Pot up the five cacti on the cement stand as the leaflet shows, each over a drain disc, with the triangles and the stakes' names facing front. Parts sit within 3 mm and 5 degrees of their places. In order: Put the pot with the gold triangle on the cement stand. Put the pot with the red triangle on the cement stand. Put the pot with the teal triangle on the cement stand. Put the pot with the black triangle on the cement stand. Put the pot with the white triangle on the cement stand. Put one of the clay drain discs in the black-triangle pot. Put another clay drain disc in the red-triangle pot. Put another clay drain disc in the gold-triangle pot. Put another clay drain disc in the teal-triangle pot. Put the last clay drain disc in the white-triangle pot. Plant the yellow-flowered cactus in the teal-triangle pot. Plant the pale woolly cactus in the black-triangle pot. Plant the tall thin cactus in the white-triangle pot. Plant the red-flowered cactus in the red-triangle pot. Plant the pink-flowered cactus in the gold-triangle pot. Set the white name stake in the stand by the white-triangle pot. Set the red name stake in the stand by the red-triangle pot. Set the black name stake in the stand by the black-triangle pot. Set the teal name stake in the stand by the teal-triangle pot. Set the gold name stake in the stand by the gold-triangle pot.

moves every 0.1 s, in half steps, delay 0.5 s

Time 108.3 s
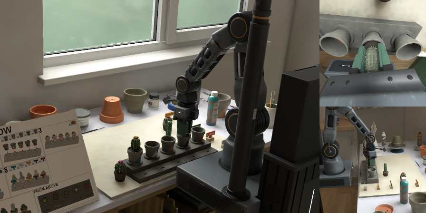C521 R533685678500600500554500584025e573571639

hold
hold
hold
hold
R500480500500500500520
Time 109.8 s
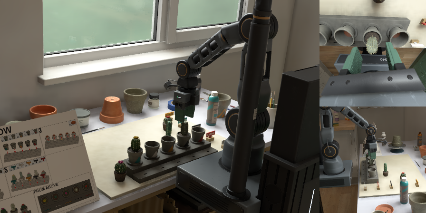C521 R531669683500600500564500577054e579570633

R472544540500540500500
R484546523502522500500
R494536509502508500500
R500520502
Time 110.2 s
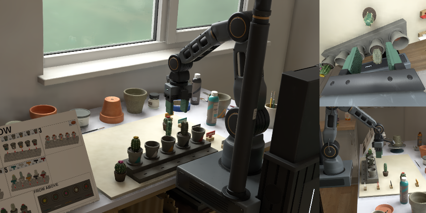C521 R523670694500600499592500539054e571572643

hold
hold
R500500498
hold
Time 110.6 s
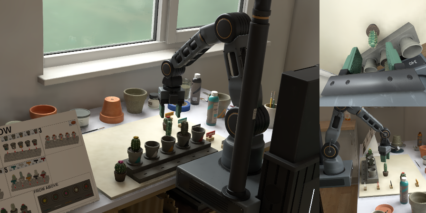C521 R519679700500600500598500520054e563575651

hold
R500506500
R500516498
R500532498
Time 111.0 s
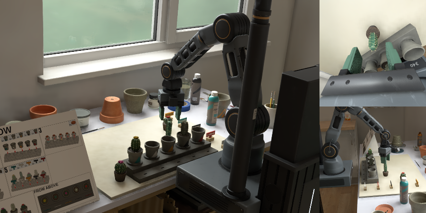C521 R519679700500600500598500521054e563576652

R500542500
R500546500
R502544500
R502538500
R500530500
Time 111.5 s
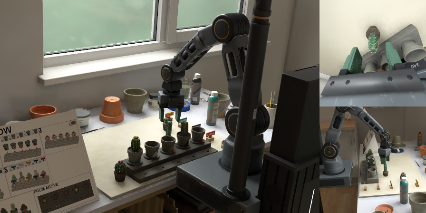C521 R519683700500600500598500521054e561576653

R500520500
R500512498
R500506500
hold
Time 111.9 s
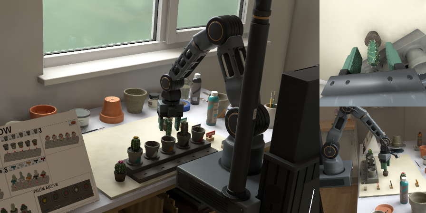C521 R519692700500600500598500521054e558579657

hold
hold
R500500500500500500460
R500500500500500500460
